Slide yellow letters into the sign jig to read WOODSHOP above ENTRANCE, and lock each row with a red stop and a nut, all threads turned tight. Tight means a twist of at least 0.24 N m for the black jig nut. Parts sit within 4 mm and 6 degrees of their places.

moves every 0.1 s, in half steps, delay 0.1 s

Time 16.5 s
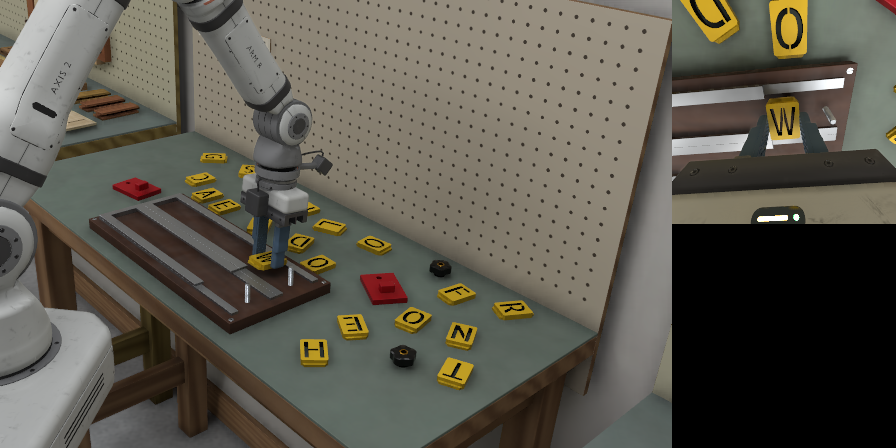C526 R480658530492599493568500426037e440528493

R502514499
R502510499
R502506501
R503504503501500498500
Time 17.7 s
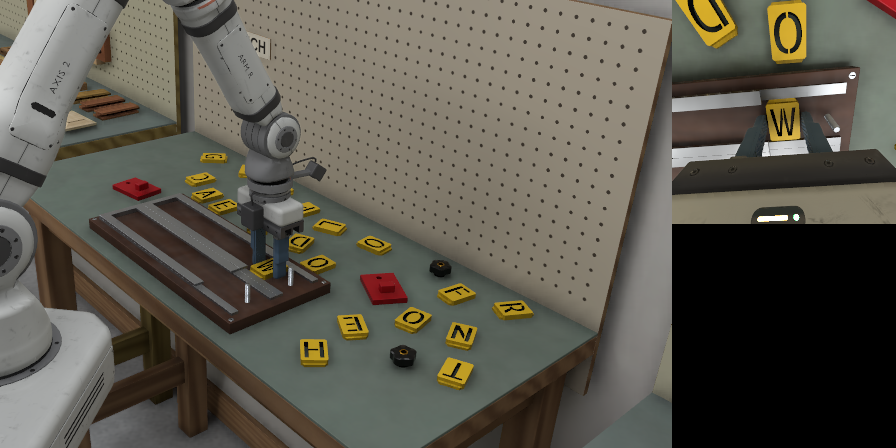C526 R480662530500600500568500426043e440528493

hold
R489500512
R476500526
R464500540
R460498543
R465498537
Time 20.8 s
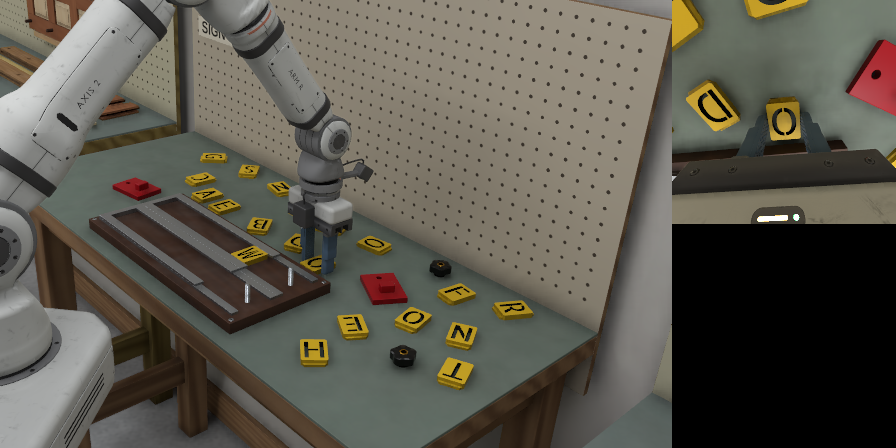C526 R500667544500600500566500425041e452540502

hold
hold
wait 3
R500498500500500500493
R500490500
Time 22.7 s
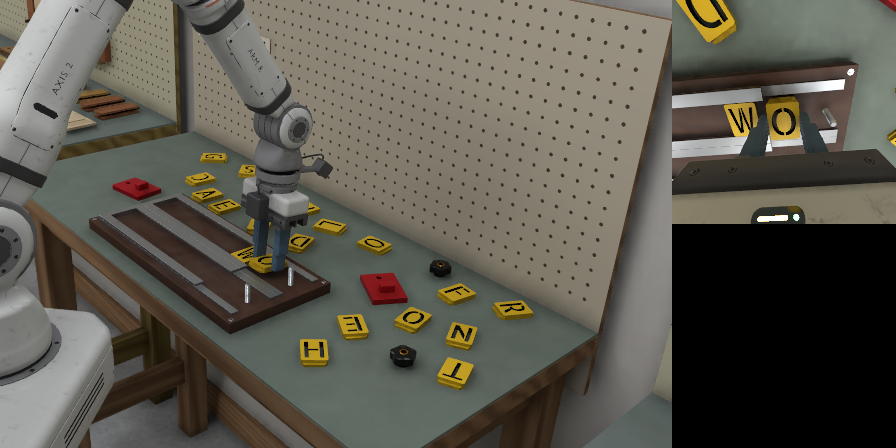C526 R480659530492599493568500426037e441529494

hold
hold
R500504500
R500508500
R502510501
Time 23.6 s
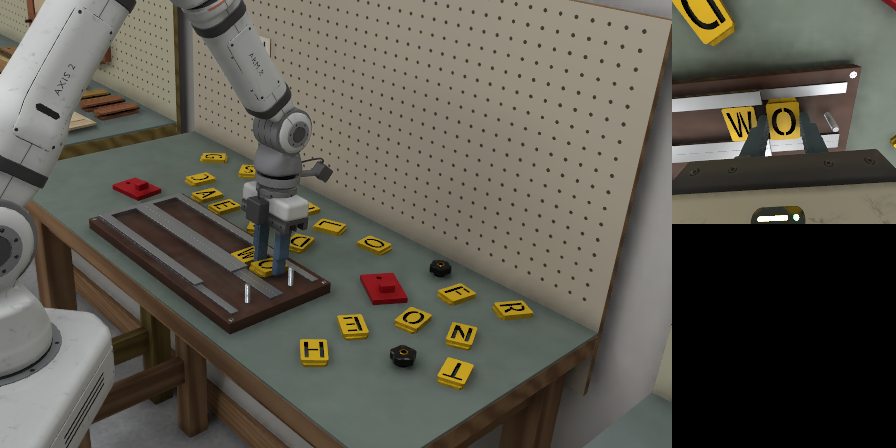C526 R480661530494600494568500426037e442529495

R500504500509500489510
R500502500507500494506
hold
hold
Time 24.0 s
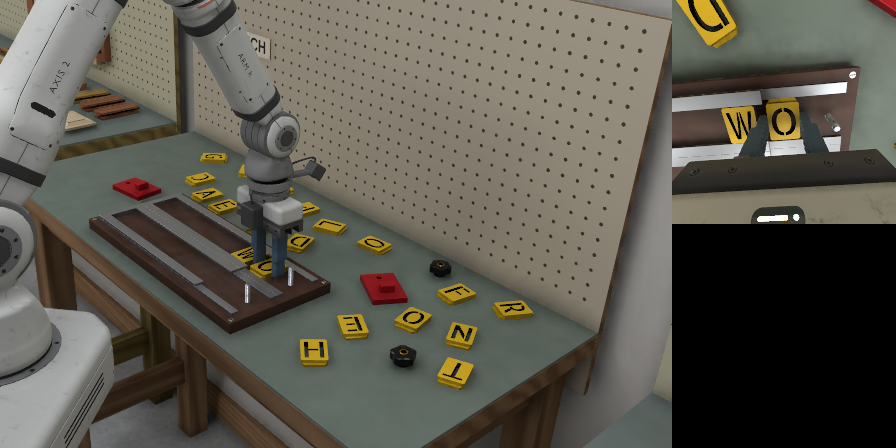C526 R480662530500600500568500426042e440528493

hold
hold
R489500512
R478500523
R465500537
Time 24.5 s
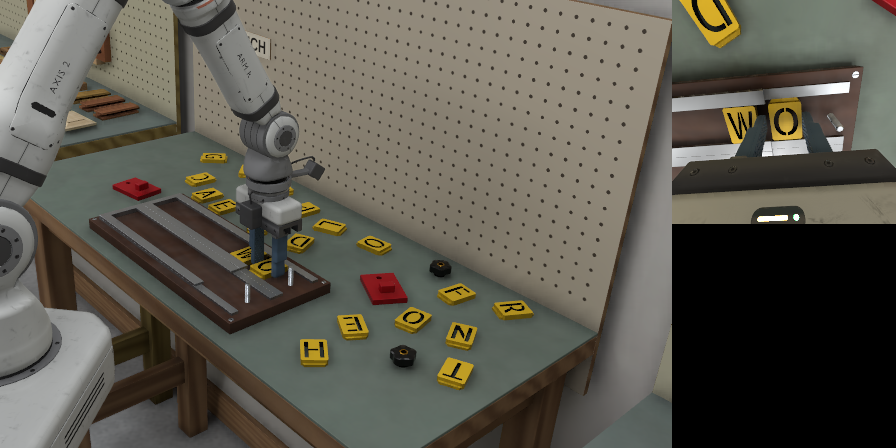C526 R479662532500600500568500426043e440528493

R460500543
R465500539
R475498528
R487490514
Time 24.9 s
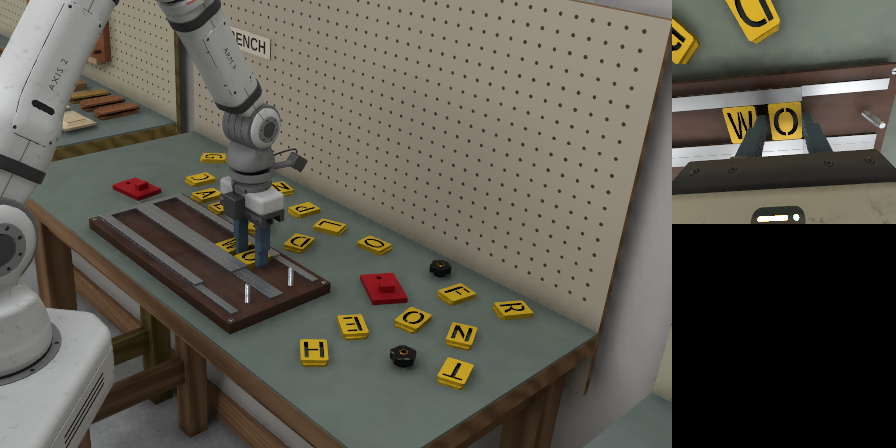C526 R472662539500600500568500426043e436528497

R502482506500506500500
R527476513500522500500
R555476524500542500505
R583484536501562502500
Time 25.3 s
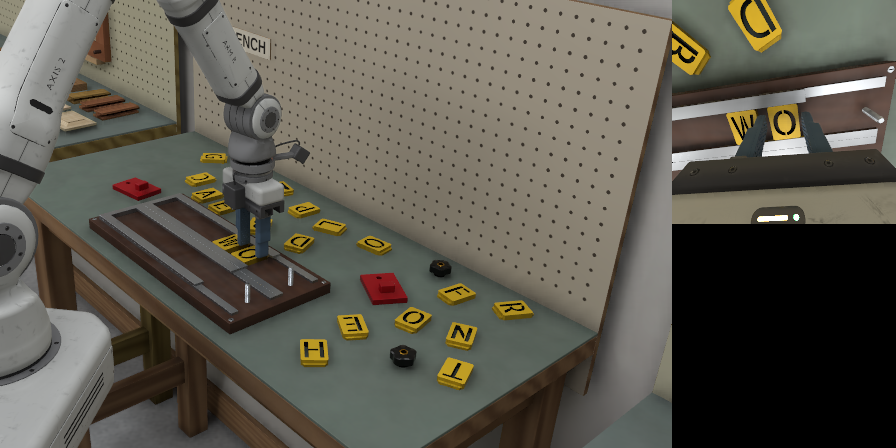C526 R474658542500600500560500420043e435527497

R602494543501578502500
R612498549500586500500
R612500551500586500500
R612500551502586499500
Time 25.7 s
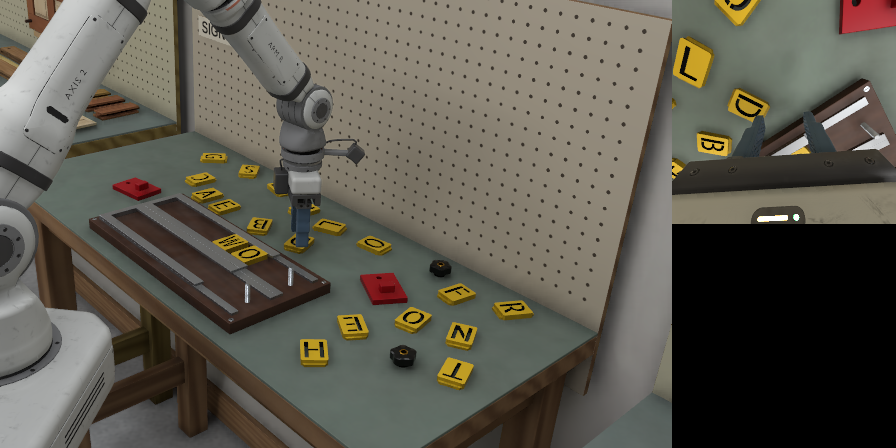C526 R494656551500600499511499401048e444534501

R612500549502586499500
R608500548502584499500
R598502545500576500500
R572512531500556500500
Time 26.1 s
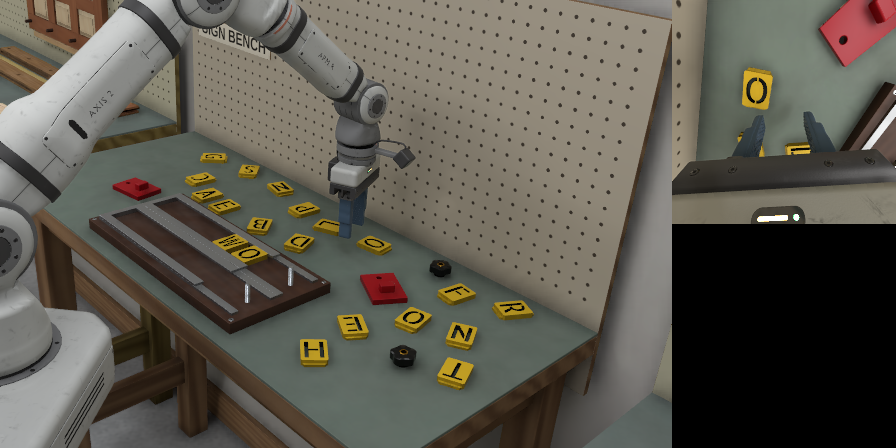C526 R516657561499600500454500411048e457547507

R543520519500532500500
R517520508501514498500
R505514503
hold
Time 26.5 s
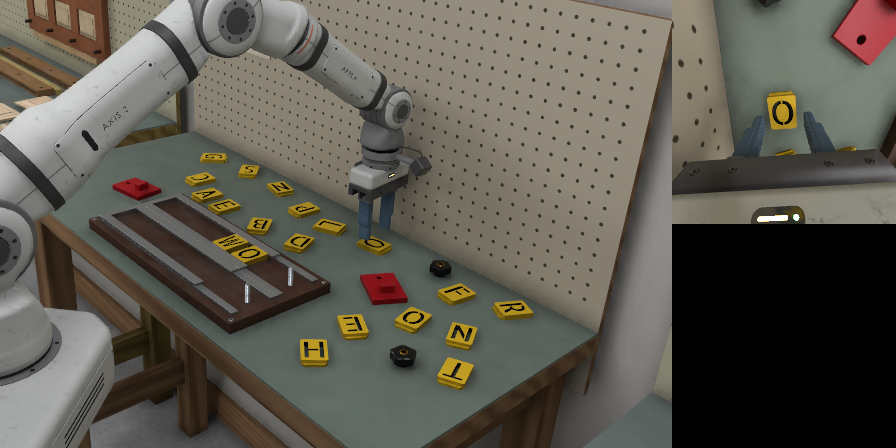C526 R525660564500600500436500423048e463557511

R498502501
hold
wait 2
R500504500
R502510499
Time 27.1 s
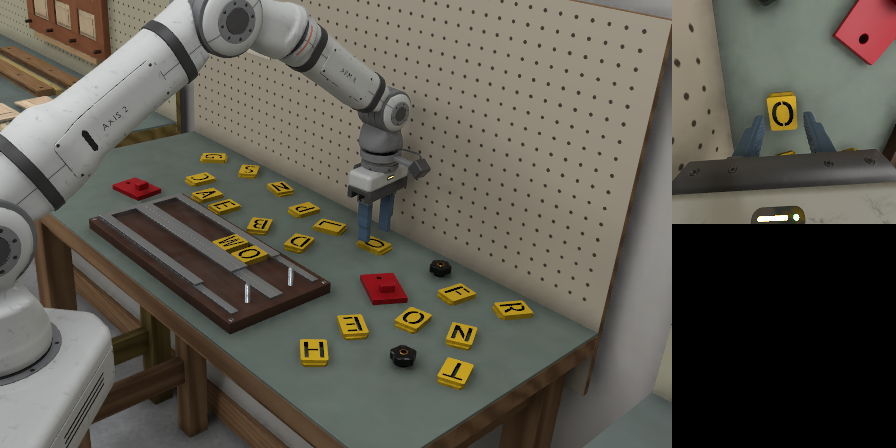C526 R524661564500600500436500423048e463557511

R502520501
R502526501500498500493
R500524500
R500516500500500500483
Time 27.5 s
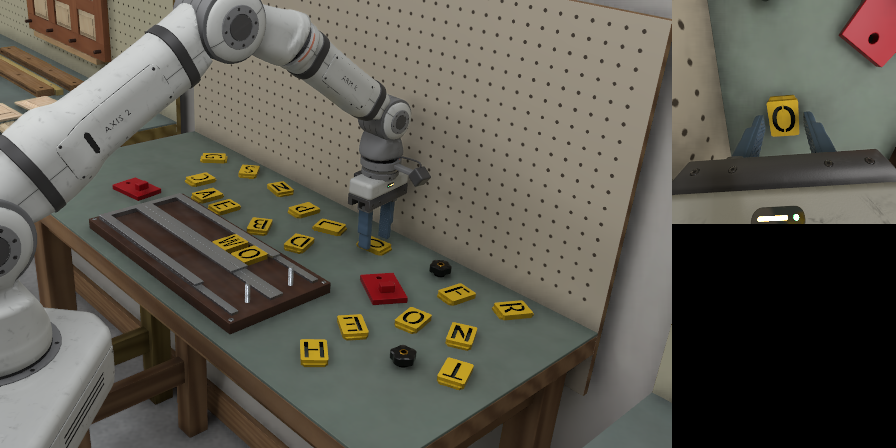C526 R525665565500600500437500423048e464559512

hold
R500502500
hold
R498502499500498500492
R492492494501492502500
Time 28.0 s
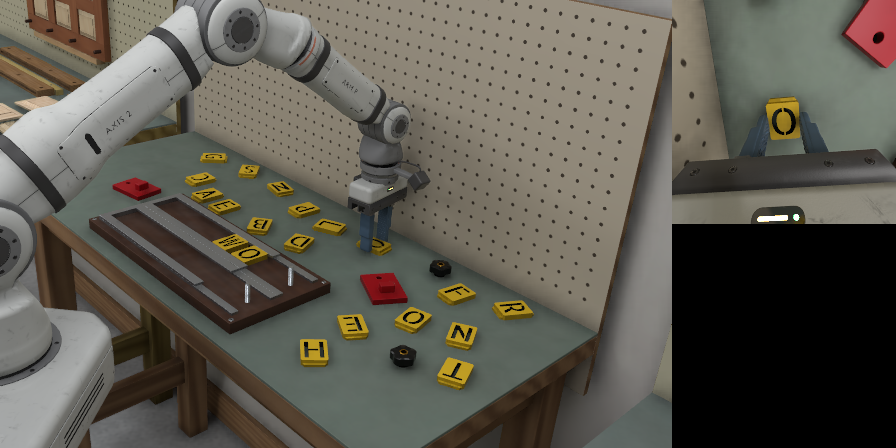C526 R525666565500600500436500423037e465560512

R479480485501482502500
R455456465501460502500
R430442445503436503500
R414450431502420506500
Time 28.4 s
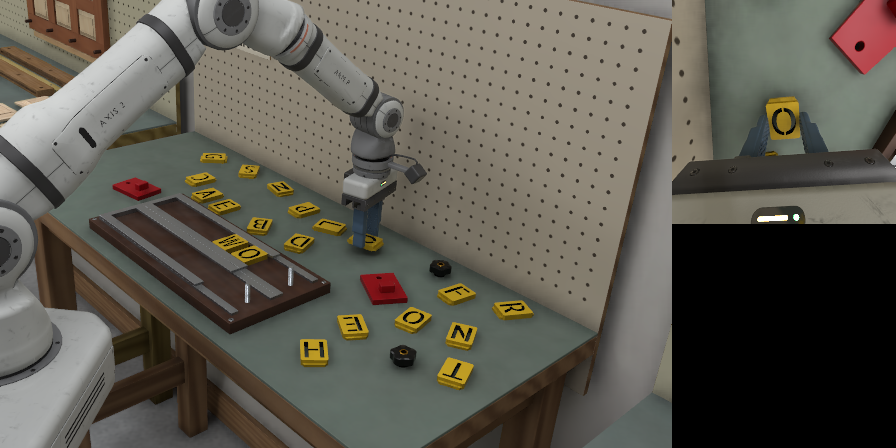C526 R519661560499600500453500412037e462554509

R408470427500416506500
R406490427498414507500
R406496427498414507500
R406500427498414507500
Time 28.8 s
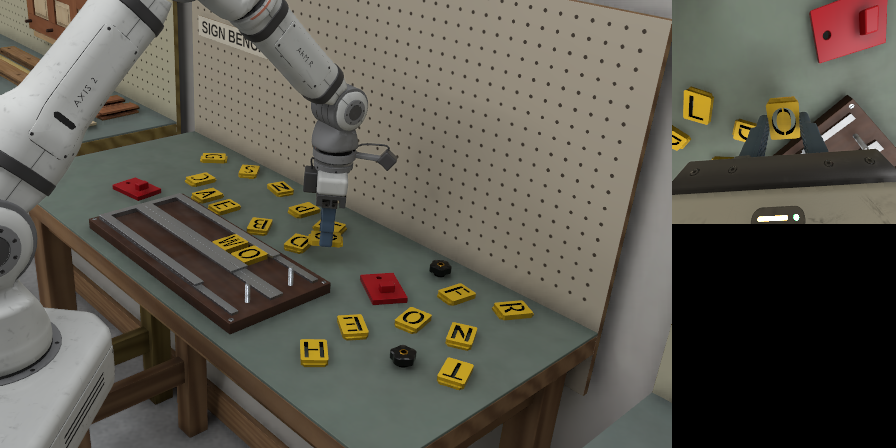C526 R500655546495600499509500400037e451538500

R409502429498416507500
R420510438495426506500
R438516451497442503500
R465520473497466503500
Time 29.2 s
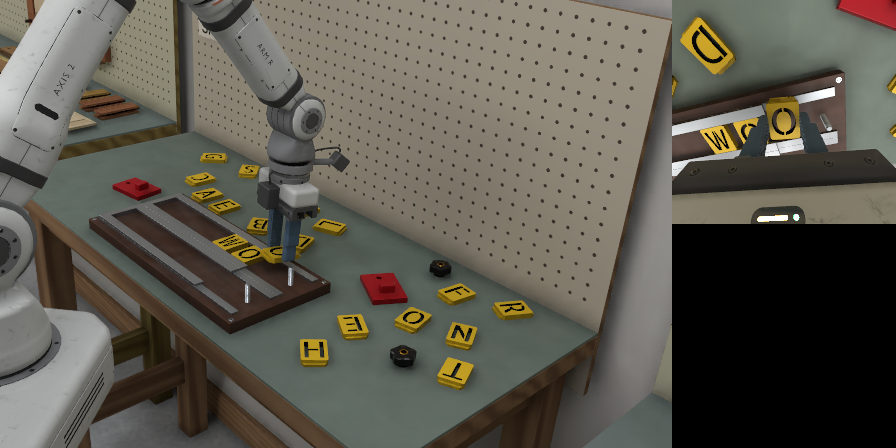C526 R483656532492600494559500420037e442529494

R484514488499486502500
R498508499
hold
R500500500
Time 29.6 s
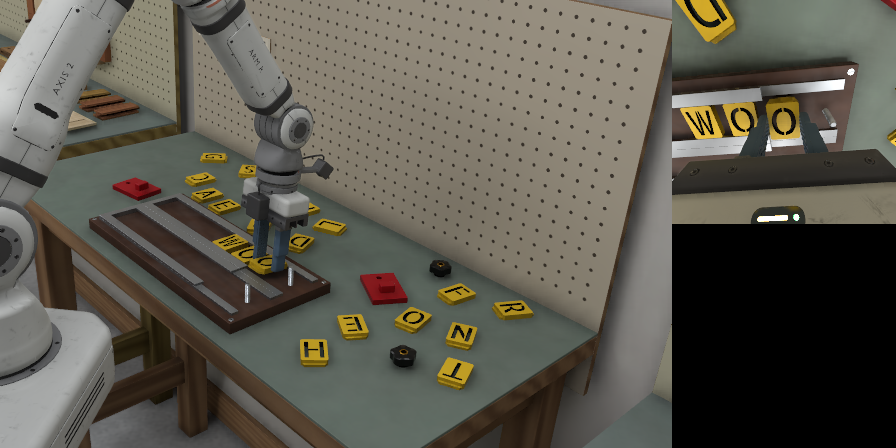C526 R480659530492599493568500426037e441529494

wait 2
R500504500
R502508501500498500500
R503508503501498498500
R503504503
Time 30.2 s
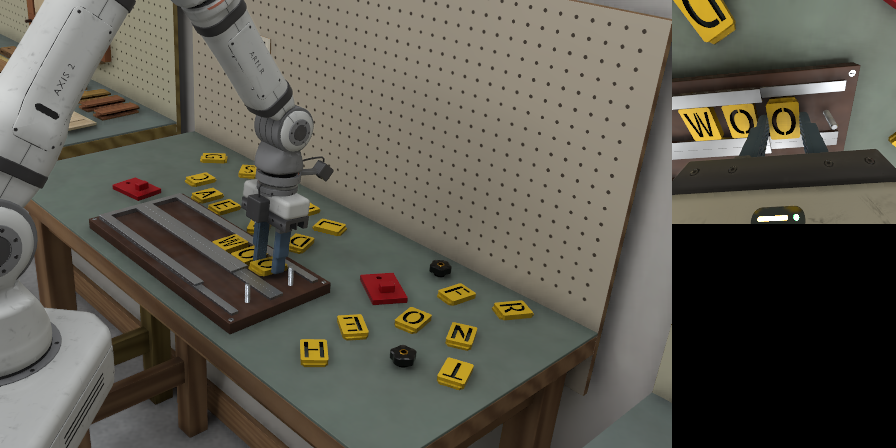C526 R480660530492599493568500427037e442529494

R502502501505500494500
R502502501508500491500
R501504502511500488500
R500504500509500489510
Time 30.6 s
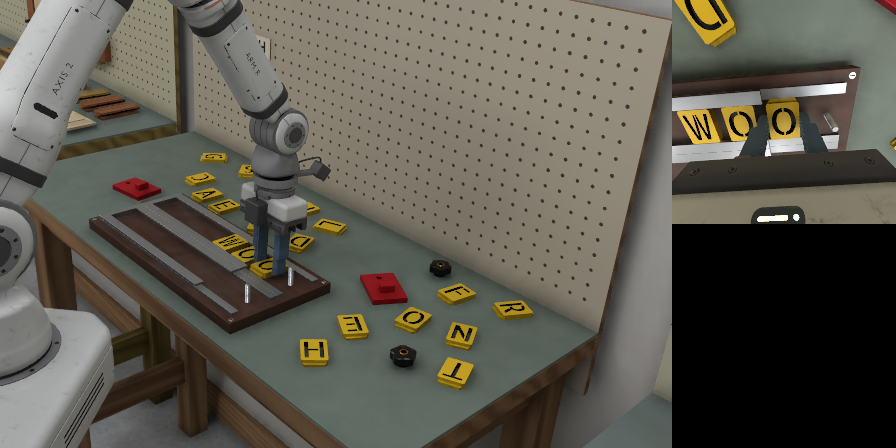C526 R480661530496600496568500427037e441529494

R500502500507500494506
hold
hold
hold
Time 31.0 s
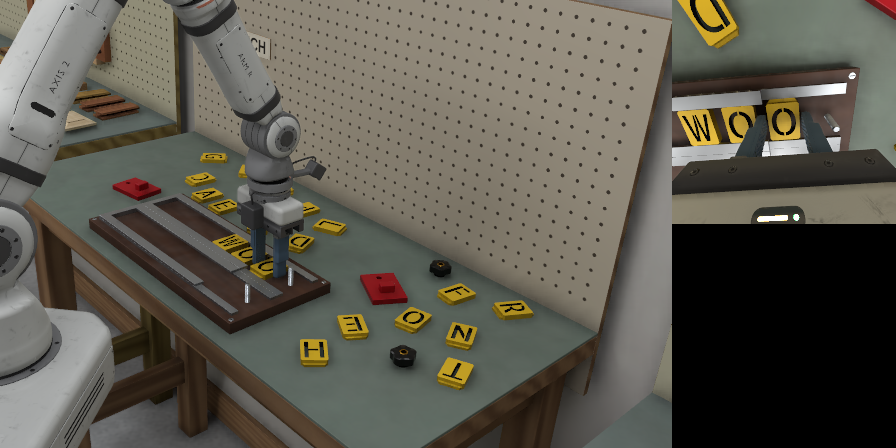C526 R480661530500600501568500427043e440528493

hold
R489500512
R478500525
R465500539
R460500543
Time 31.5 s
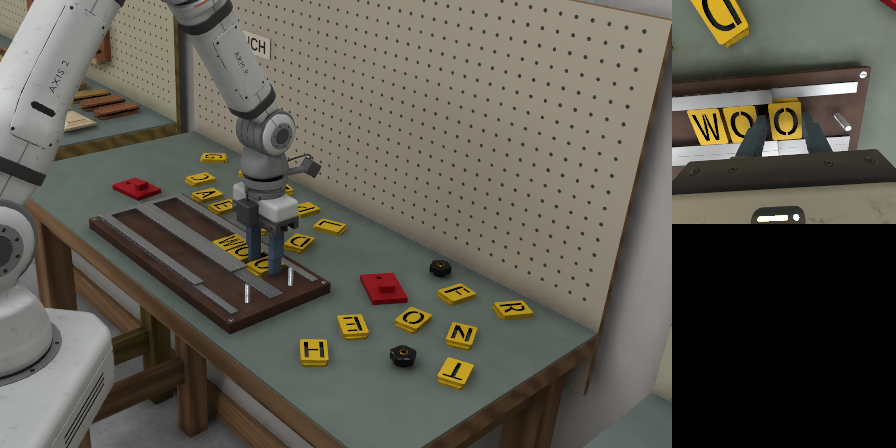C526 R478661533500600500568500427043e439528494

R463500538
R472498527
R487490514500502500500
R498482507500506500500
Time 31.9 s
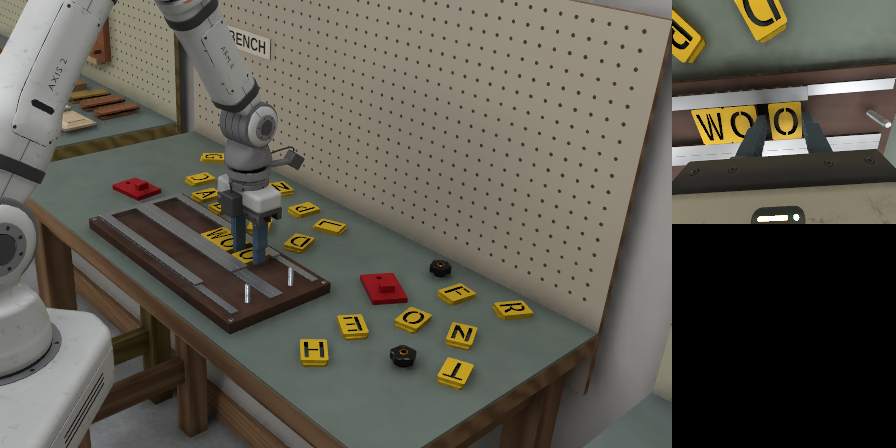C526 R471661540500600500568500427043e435528497

R507476509500524500500
R512476513501546502505
R518484520501568502500
R522494525501584502500
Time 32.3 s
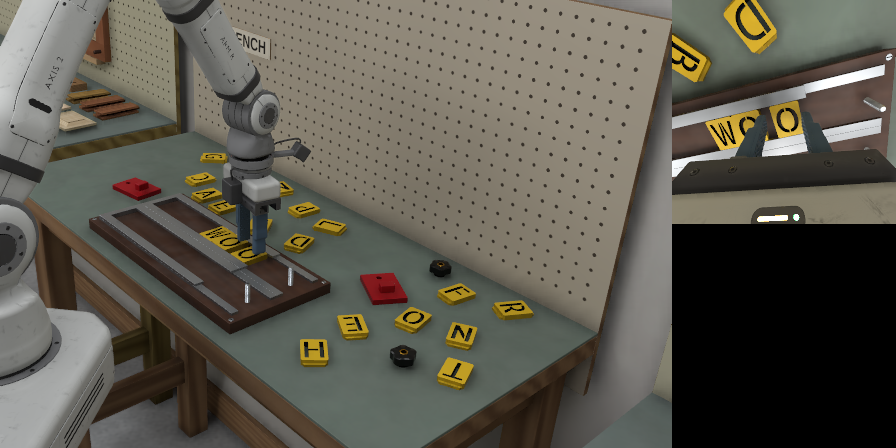C526 R473657542500600500551500414047e434527496

R524500526500594500500
R524500526500596500500
R524500526500596500500
R524500526501596502500
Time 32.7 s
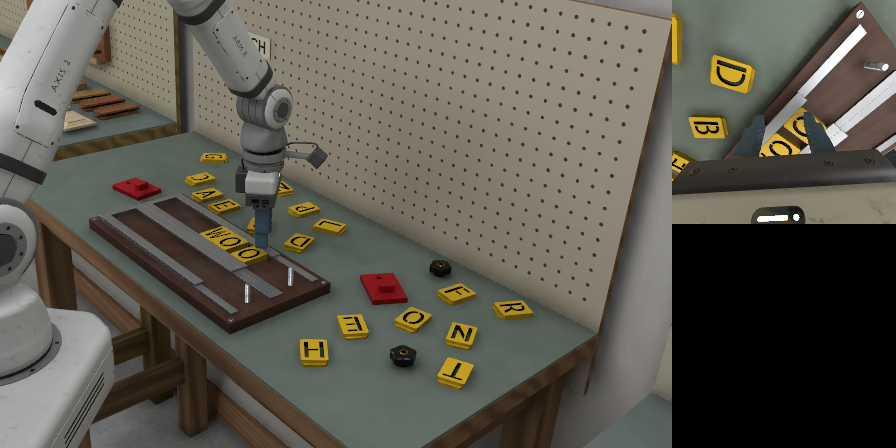C526 R477656548500600499489499401048e436529499

R524500526502596501500
R524500526502594499500
R525500528500594500500
R525500528501596502500
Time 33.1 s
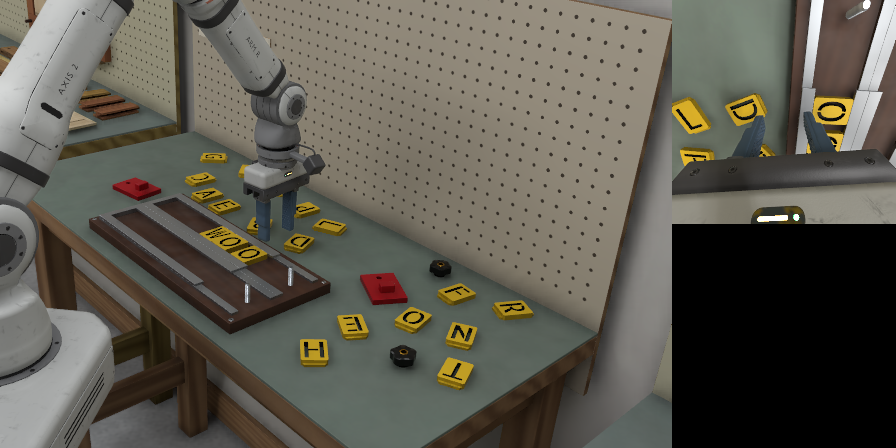C526 R482656553500600500430500428048e439532502

R527500528501596502500
R526500526500596500500
R524500526500594500500
R524502526502592499500
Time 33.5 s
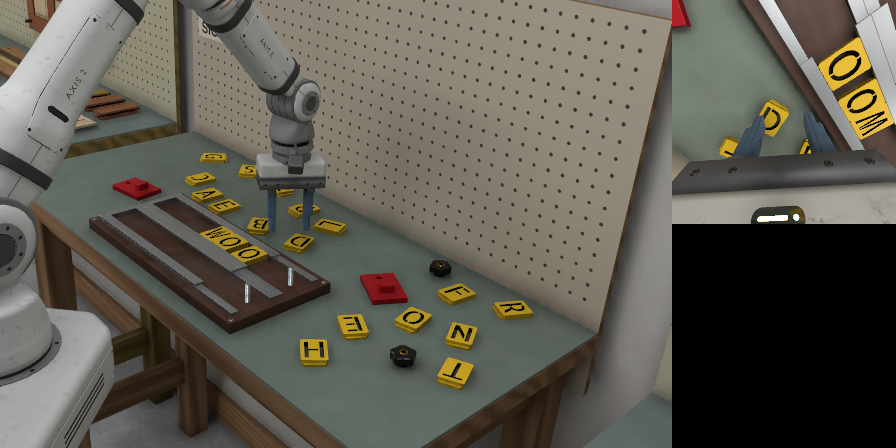C526 R487657559499600500401499487048e442536505

R521510521502580499500
R517520516500564500500
R509522510500538500500
R504514505500516500500
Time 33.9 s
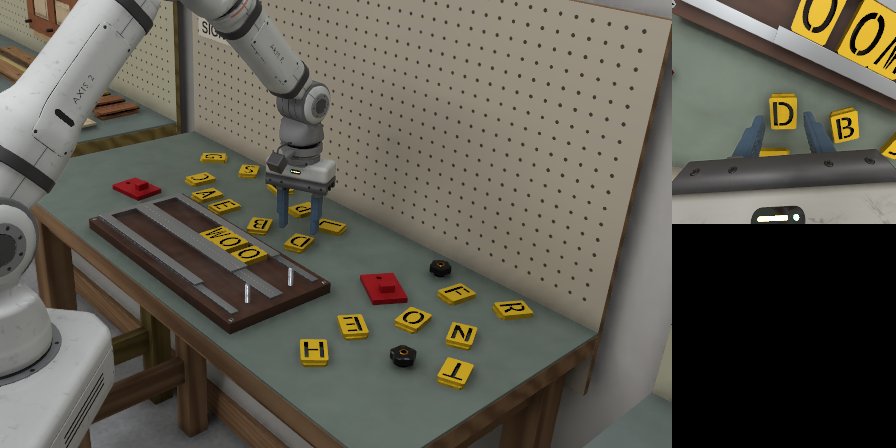C526 R491659563500600500407500537048e445539508

R500506500
hold
R500500500
hold
hold
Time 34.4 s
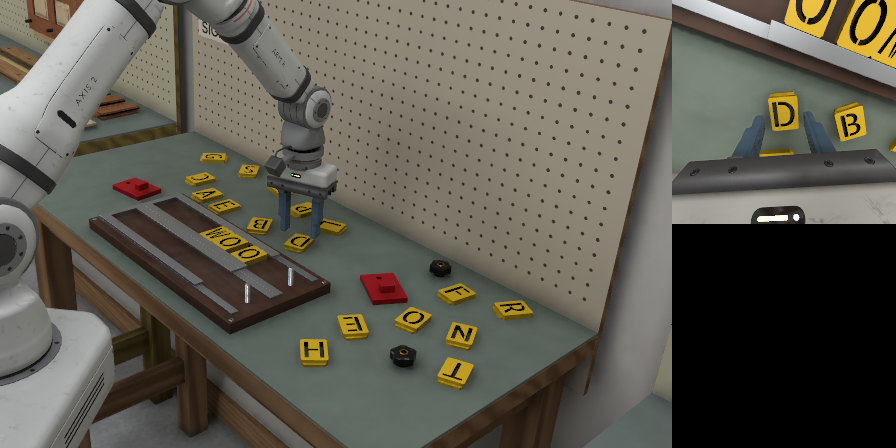C526 R491661563500600500409500540048e446541510

R500504500
R500510500
R500520500
R500526500500500500493
R499524498
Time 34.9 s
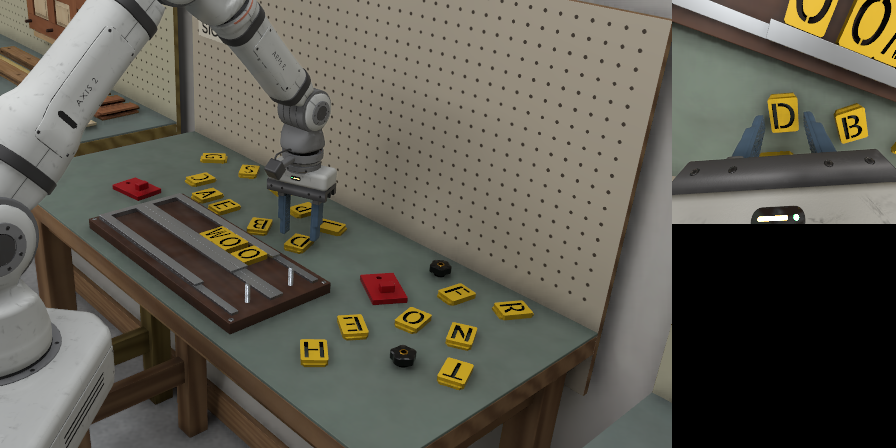C526 R491663563500600500408500540048e447542510

R499518498500500500483
hold
hold
hold
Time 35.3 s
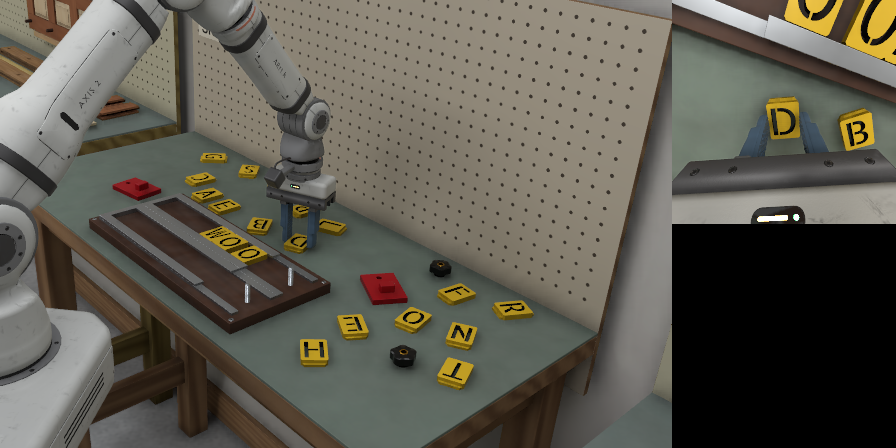C526 R491666563500600500408500540037e448543511

R500504500500500500493
R499496496502492499500
R495482491502478499500
R492458479502452499500
R489442470501428498500
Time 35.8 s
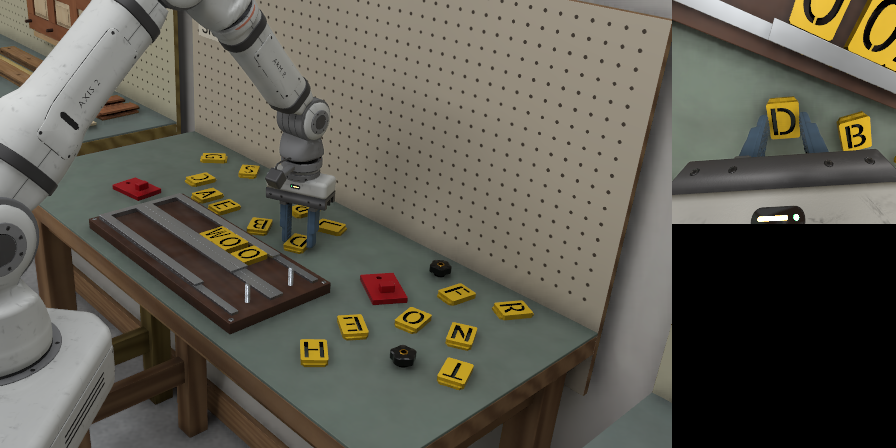C526 R491665562500600501406499534037e447542510

R489450462504410499500
R486470458502402499500
R486490458502400501500
R486496458502400501500
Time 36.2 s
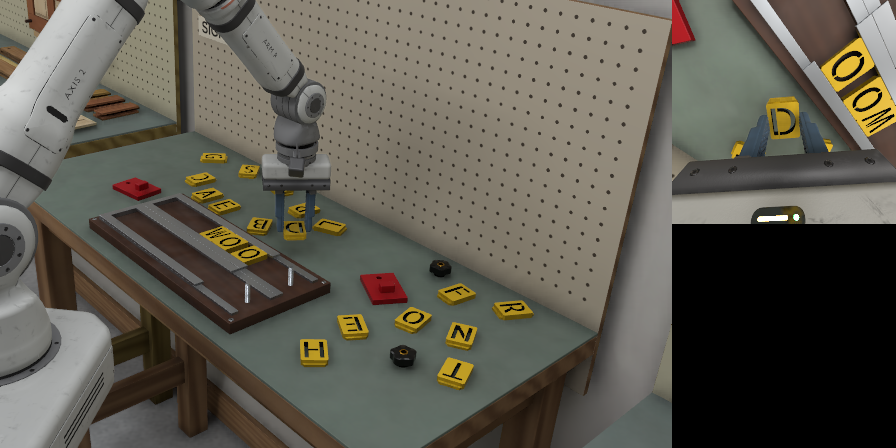C526 R489656555499600503402500478037e443534503

R485500456502400501500
R486500458502398501500
R486500458501398502500
R486500458501400504500
